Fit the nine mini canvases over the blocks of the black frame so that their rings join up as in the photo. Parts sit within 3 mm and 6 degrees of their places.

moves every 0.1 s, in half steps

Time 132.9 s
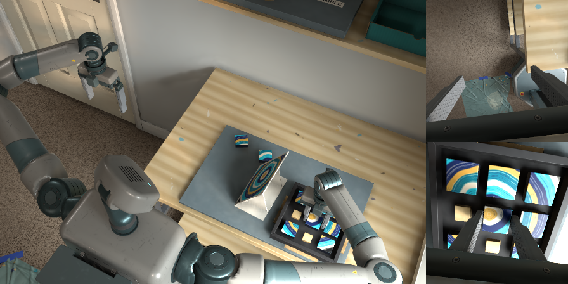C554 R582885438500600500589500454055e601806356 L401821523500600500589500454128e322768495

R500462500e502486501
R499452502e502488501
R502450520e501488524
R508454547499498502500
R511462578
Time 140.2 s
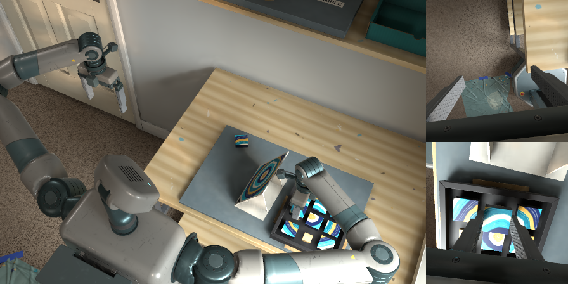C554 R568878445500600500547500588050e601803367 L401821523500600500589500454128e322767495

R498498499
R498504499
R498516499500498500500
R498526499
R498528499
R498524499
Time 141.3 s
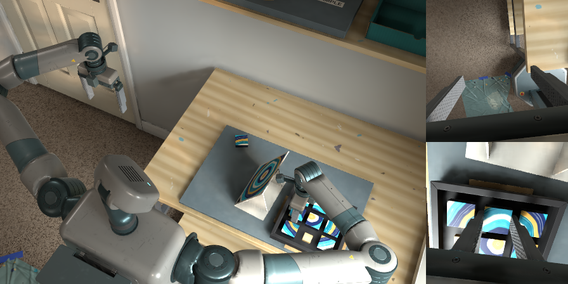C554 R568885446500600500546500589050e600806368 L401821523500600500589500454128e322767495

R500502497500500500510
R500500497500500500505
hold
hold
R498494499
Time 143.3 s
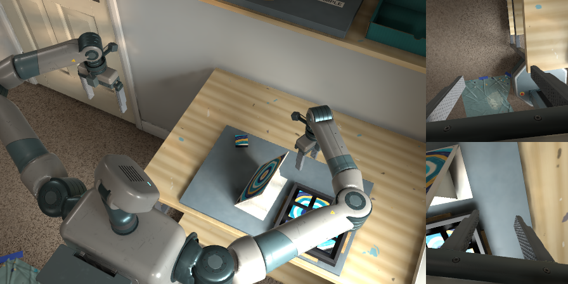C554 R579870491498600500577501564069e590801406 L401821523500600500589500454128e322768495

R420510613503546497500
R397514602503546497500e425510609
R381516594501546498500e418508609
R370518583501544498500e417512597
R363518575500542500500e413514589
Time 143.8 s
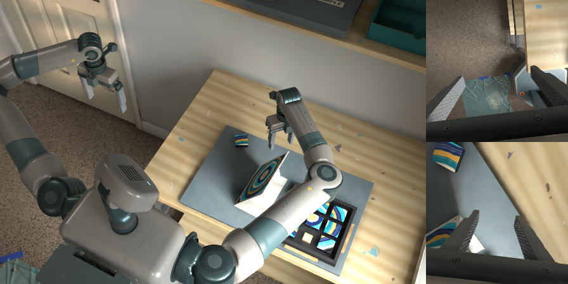C554 R555874515500600500595500531069e574803429 L401821523500600500589500454128e322767495

R362520564500540500500e411516585
R367518555500536500500e412514578
R374518545500532500500
R387516535500528500500
R408516526500522500500
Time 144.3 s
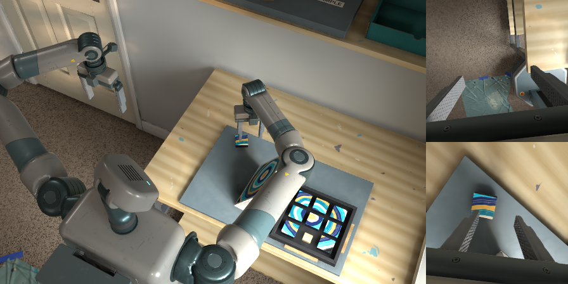C554 R530878526500600499600500508069e556806445 L401821523500600500589500454128e322767495

R435512517502516501500
R465506508
hold
hold
hold
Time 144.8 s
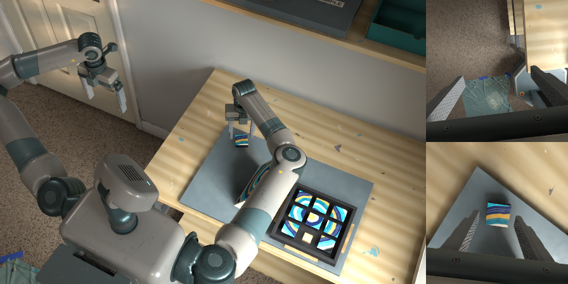C554 R521880528500600500600500501069e551808448 L401821523500600500589500454128e322767495

hold
R503512497
R504526495
R504536495
R503534497
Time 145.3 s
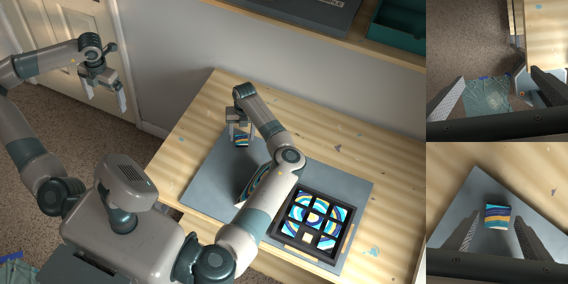C554 R521883528500600500600500501069e551810448 L401821523500600500589500454128e322767495

R501526498501500498500
R501518498501500498495
R500510497
R501506496500500500495
hold
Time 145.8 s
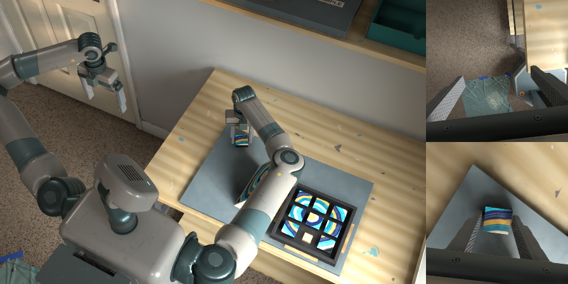C554 R522888528500600500600500501058e550812448 L401821523500600500589500454128e322767495

R501500496500500500495
hold
R500498497500500500495
hold
R501498498500500500495
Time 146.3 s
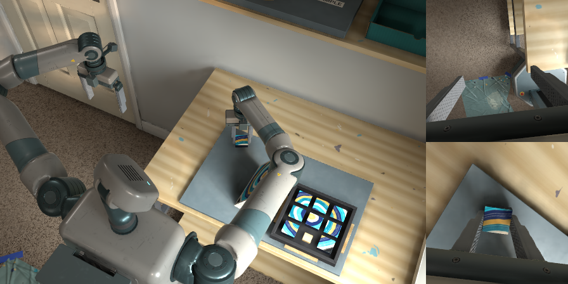C554 R522888528500600500600500501050e550812448 L401821523500600500589500454128e322767495

hold
R501496498
R500486497
R500474497
R500458497e501472506
R504448495500498500500
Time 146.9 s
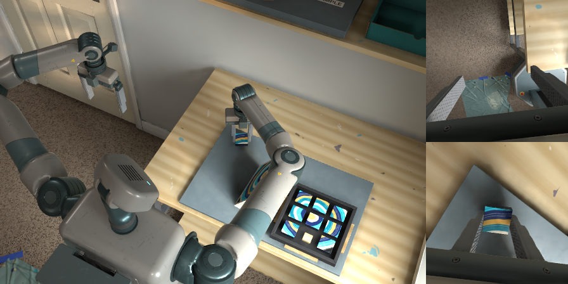C554 R521885528500600500600500501050e551810448 L401821523500600500589500454128e322767495

R522444492500488500500
R544448484500476500500
R573454476502462501500
R593460467502450501500
R611466458502438501500
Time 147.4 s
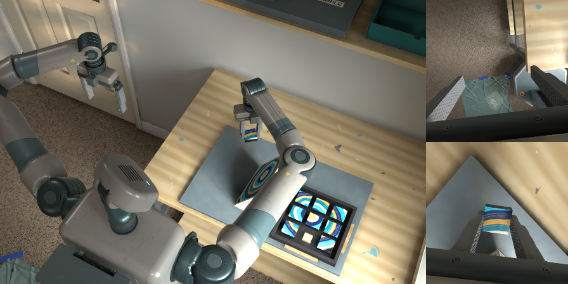C554 R530875526500600501599500517050e559804443 L401821523500600500589500454128e322767495

R621472448500428500500
R628478436500418500500e575484432
R630484425500412500500e578484422
R627488412502406501500e581486411
R621492400502402501500
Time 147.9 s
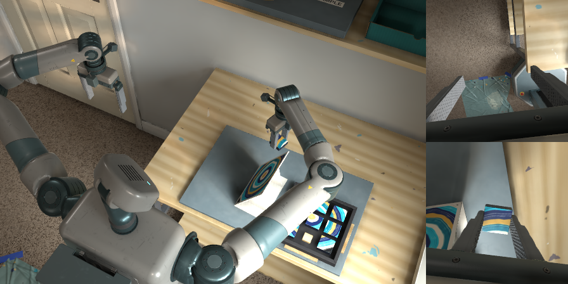C554 R558870512499600501569500573050e576801427 L401821523500600500589500454128e322767495

R609496387500398500500
R593500375499398502500
R571504360497398500500
R556506350497400500500
R537510342498402499500e556496360
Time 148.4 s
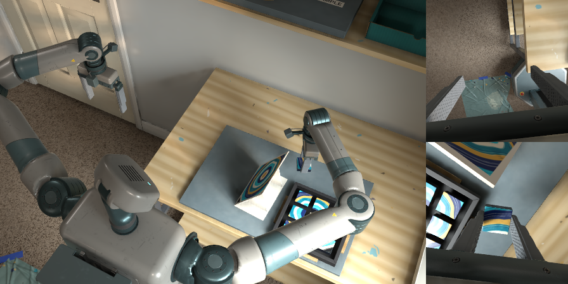C554 R577870488498600500508500600050e593801400 L401821523500600500589500454128e322768494

R521512340500406500500
R506514339500410500500
R497514341497416500500
R489516345498422499500
R484516351498428499500
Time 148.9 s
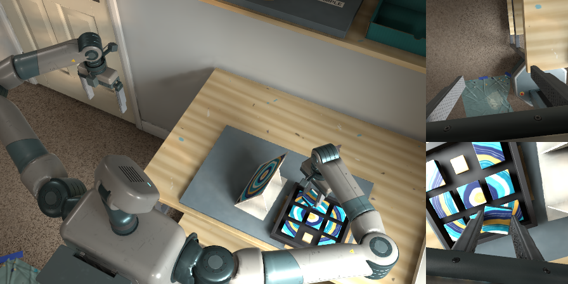C554 R580873451500600500439500579050e601800369 L401821523500600500589500454128e322768495

R479516363500436500500e504490377
R478514377499446502500e498492391
R479514398499456502500e496490409
R481514421500468500500e494496431
R488508452500480500500e495500458
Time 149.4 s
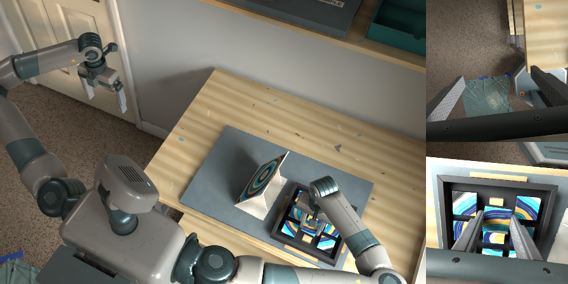C554 R576877426500600500413500550050e600799345 L401821523500600500589500454128e322767495

hold
R498500493
hold
hold
hold
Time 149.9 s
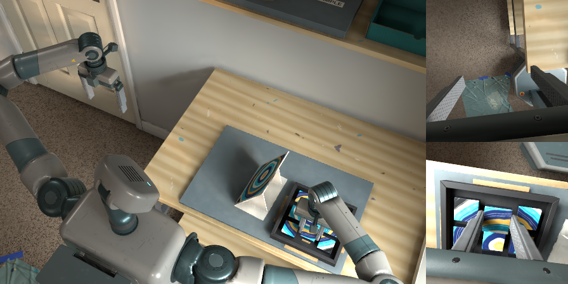C554 R575878423500600500411500546050e600799343 L401821523500600500589500454128e322767495

R498512499
R497524497
R497530497
R498528499
R500522497
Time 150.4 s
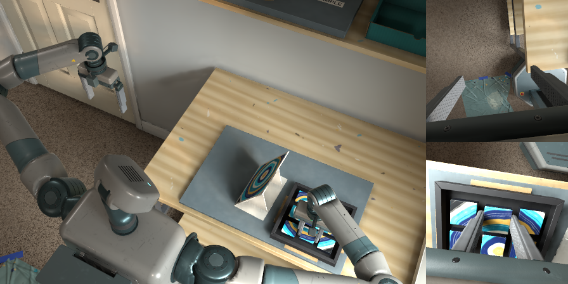C554 R575883423500600500411500546050e600801343 L401821523500600500589500454128e322767495

R498518499
R498512499
R498510499
hold
R498502499500500500510
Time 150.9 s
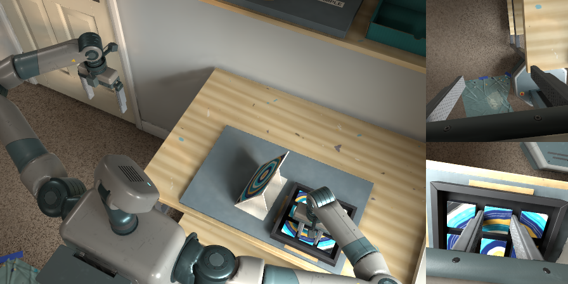C554 R575886423500600500411500546050e600802344 L401821523500600500589500454128e322767495

R498500499500500500505
hold
hold
R501498498
hold
R500496497
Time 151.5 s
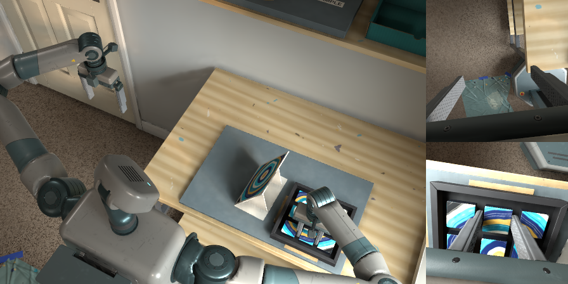C554 R575886423500600500411500546055e600802344 L401821523500600500589500454128e322767495

R498488499
R498478499
R498464499
R500452500
R505438509
